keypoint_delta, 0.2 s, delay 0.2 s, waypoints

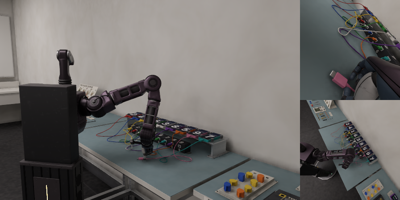R -25 565 1342, 0 100 0, 1 0 100, 9, tips 14 24 90, 15 55 92, 5 37 62, -8 33 55, -18 33 50. Base. Camera 569, 0 17 99, 100 -1 0

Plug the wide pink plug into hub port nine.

R500506500501499505501499496t500503500i500497500m500500500l500500500 B500500500
